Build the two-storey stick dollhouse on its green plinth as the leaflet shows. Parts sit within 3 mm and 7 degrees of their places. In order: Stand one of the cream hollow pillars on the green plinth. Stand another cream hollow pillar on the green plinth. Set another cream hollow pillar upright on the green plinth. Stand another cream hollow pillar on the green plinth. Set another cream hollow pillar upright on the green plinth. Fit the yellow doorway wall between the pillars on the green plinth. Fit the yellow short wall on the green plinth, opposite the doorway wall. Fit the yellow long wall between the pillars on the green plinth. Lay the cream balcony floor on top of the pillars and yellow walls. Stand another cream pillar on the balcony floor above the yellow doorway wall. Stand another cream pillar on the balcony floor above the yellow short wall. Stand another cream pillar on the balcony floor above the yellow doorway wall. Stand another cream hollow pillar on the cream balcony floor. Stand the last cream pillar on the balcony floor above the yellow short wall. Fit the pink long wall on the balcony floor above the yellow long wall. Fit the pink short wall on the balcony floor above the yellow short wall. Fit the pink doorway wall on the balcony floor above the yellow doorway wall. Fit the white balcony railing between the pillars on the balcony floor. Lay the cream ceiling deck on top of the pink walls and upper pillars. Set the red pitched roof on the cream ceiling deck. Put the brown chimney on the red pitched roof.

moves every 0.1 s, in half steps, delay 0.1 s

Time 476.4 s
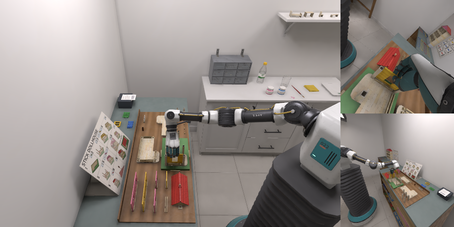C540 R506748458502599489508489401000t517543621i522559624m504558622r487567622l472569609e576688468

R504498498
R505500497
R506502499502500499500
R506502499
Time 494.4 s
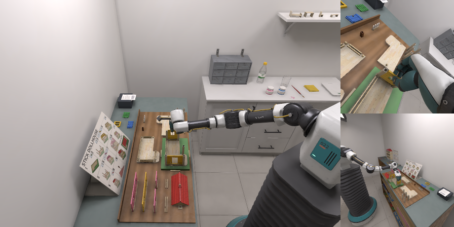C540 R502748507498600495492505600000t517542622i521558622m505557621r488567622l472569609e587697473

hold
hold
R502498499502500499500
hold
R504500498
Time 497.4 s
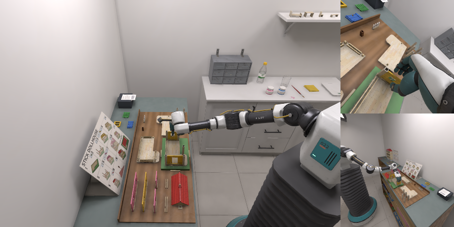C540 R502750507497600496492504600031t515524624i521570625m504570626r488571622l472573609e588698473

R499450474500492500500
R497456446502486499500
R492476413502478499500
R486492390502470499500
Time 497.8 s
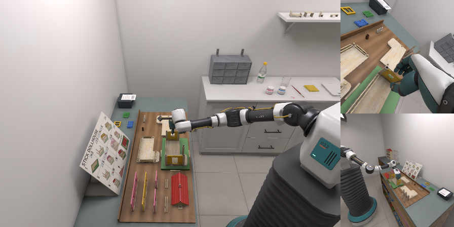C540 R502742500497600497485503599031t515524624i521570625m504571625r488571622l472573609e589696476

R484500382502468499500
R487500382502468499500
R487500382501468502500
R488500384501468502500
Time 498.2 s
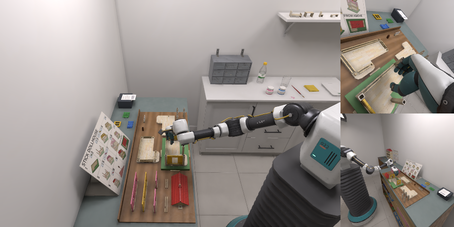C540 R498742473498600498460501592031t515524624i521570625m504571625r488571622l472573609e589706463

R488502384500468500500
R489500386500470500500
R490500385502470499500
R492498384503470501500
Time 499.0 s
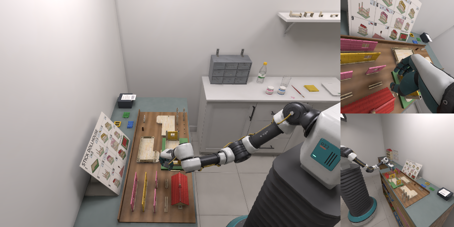C540 R493743428498600500427499568031t515524624i521570625m504571625r488571622l472573609e588716430

R503496479
hold
hold
hold
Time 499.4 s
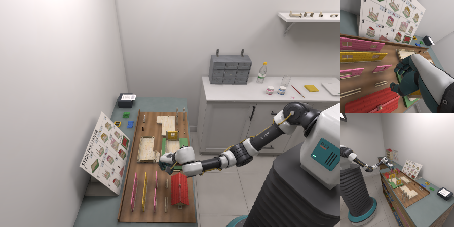C540 R493743425498600500425499566031t515524624i521570625m504571625r488571622l472573609e589716428

hold
hold
R503496501
hold
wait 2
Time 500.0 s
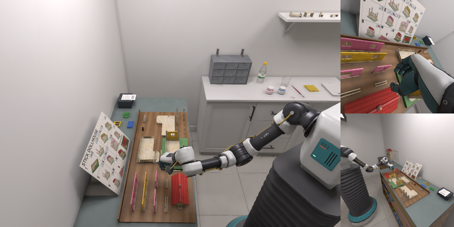C540 R493743425498600500425499567031t515524624i521570625m504571625r488571622l472573609e588716428

B500498500
B499493500
B498485500
B498476500
B497468500
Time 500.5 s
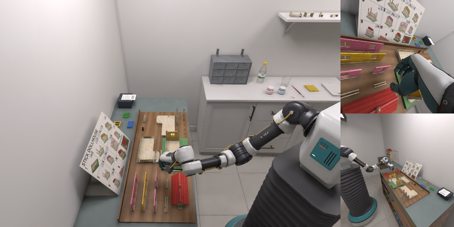C540 R493743427498600500425498567031t515524624i521570625m504571625r488571622l472573609e587716431

B496462500
B496458500
B496454500
B496453500
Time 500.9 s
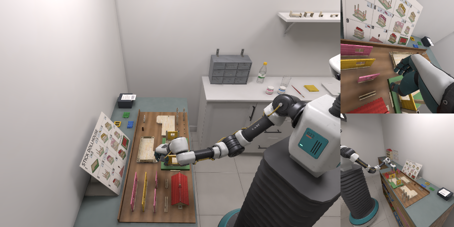C540 R485743445498600500425499567031t515524624i521570625m504571625r488571622l472573609e579716450

B495452500
B495454500
B496456500
B497461500
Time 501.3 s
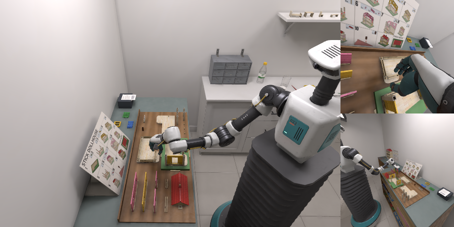C540 R478743461498600500425499567031t515524624i521570625m504571625r488571622l472573609e573716464

B497467500
B497473500
B498481500
B499489500
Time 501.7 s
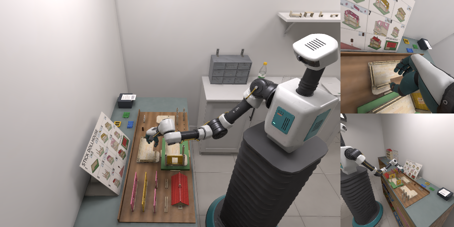C540 R472743475498600500425499567031t515524624i521570625m504571625r488571622l472573609e567716477

hold
hold
hold
hold
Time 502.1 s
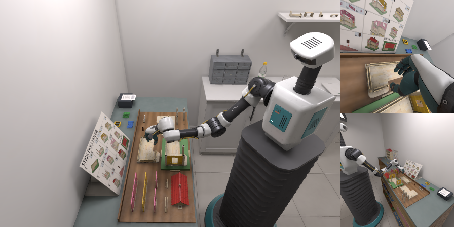C540 R471743477498600500425499567031t515524624i521570625m504571625r488571622l472573609e566716480

hold
hold
hold
hold
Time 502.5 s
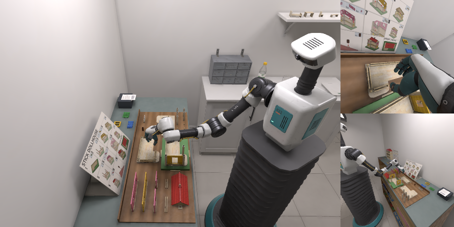C540 R471743477498600500425499567031t515524624i521570625m504571625r488571622l472573609e566716480

hold
R502496481501496502500m500499500r500496500l500496500
R500498462501490502500t500509498i499495499m500497499
R498500439504482503500t500503500i500496500m500496500
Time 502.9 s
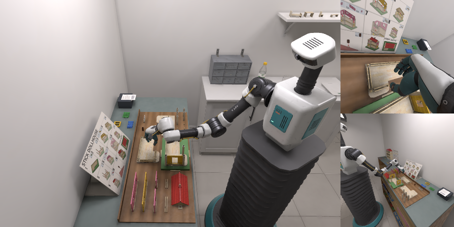C540 R471743475498600500424498565031t515524624i521570625m504570625r488569622l472571609e566716477

R496502420504476503500t501510498i500495499m500497499
R496502402504472503500t500498501i500500501m500498500
R496502392504468503500t501507498i500496499m500497499
R496502387501466502500t499495501i500501500m500501500
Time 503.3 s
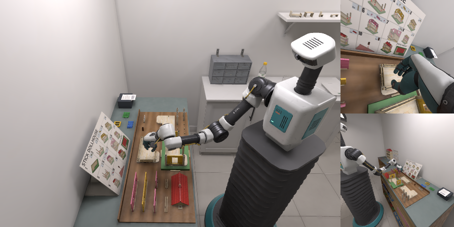C540 R469744460496600502415496553019t516532623i521565625m504566625r488567622l472569609e567716468

R494502388501466502500t499496501m500501500
R493504391499466503500t499495502i500503501m500501501
R494504388499466503500
R494504388499466503500
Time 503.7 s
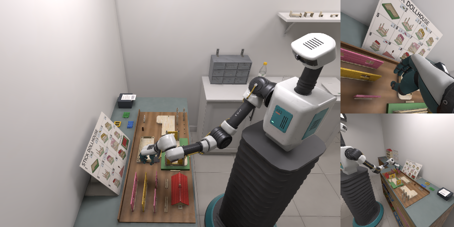C540 R467745437495600502405494531024t515528624i521566625m504567625r488567622l472569609e568713455

R496504392501468502500
R496506407500472500500
R498506430498480501500
R500508458499488503500
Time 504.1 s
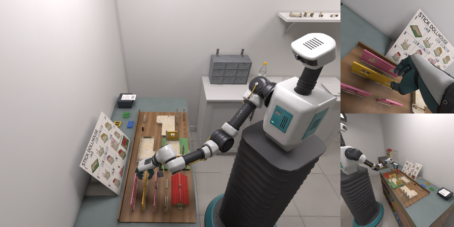C540 R465747415494600501401494508024t515527625i521567625m504566625r488567622l472569609e566707444

R503510479499492503500
R503506492
hold
hold
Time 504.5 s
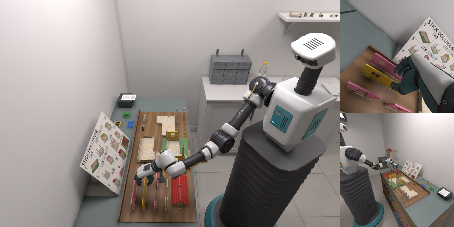C540 R465749409493600500400493501024t515527625i521567625m504566625r488567622l472569609e566705442

hold
R501518502500502500500
R500540504
R502542504
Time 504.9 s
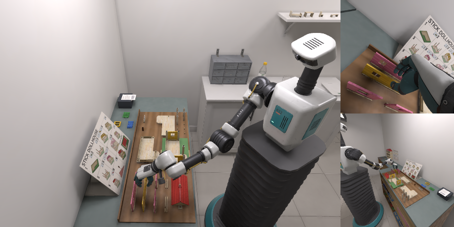C540 R465754409493600500400493502024t515527625i521567625m504566625r488567622l472569609e565705442

R503528501
R504514498
hold
hold
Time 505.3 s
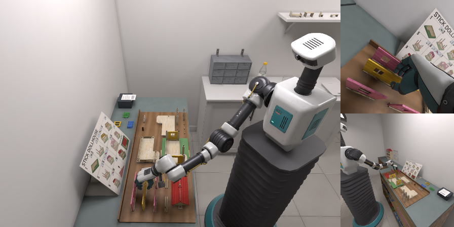C540 R464758409493600500400493502024t515527625i521567625m504566625r488567622l472569609e565705442

hold
Rt500504500i500498500m500498500
Rt501509498i501496499m500496498
Rt501509498i501496499m500496498
Rt501509498i501496499m500496499
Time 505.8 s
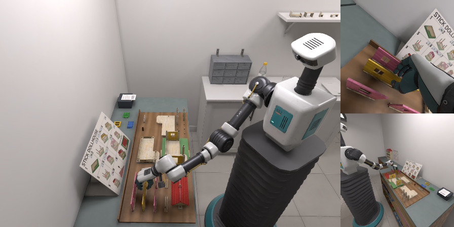C540 R465758409493600500400493502013t516535623i522563625m504563624r488567622l472569609e565705442

Rt501508498i500496499m500496498
Rt501508498i500496499m500496498
Rt501507498i499496499m501496498
Rt501507498i499496499m501496498
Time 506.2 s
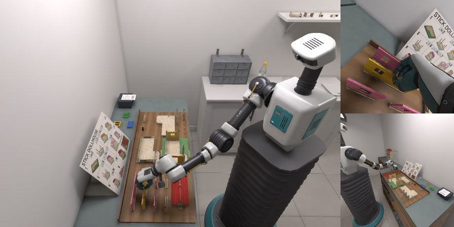C540 R465758409493600500400493502002t517542621i522559624m504559622r488567622l472569609e565705442

Rt501509496
Rt500509496i500496499m500496498
hold
Rt500509496
R503494501
R503482501
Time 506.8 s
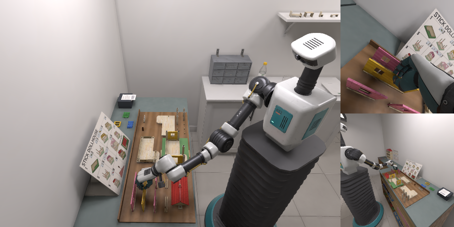C540 R465758409493600500400493502000t517544621i522559624m504559622r488567622l472569609e565705442

R503470501
R505460506
R509458515
R514460529
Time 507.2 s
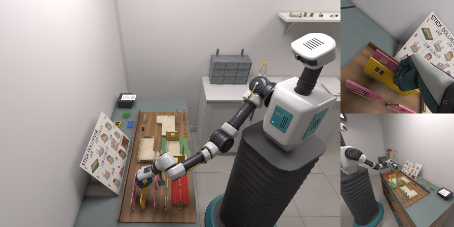C540 R465754410493600500400493502000t517544621i522559624m504558622r488567622l472569609e566706443

R517466541
R520470548
R521468554501498502500
R523464558
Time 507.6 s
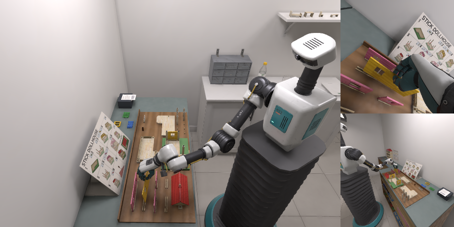C540 R468747418493600500400493502000t517544621i522559624m504558622r488567622l472569609e569711447

R524462560
R526458565502500499500
R527456567
R527450571
